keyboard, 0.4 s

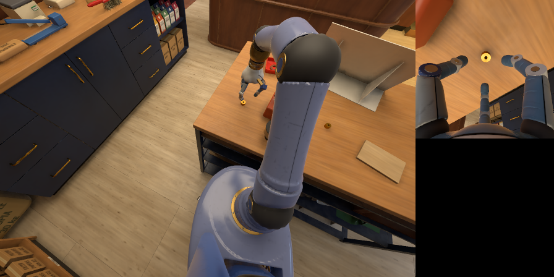R 191 548 543, -1 100 0, -98 0 20, 67, tips 0 -42 146, 36 21 146, -36 21 146. Base. Head 8 62. Camera 627, 0 88 47, 100 0 0

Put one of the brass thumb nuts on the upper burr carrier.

> a3 f29 w1 q4
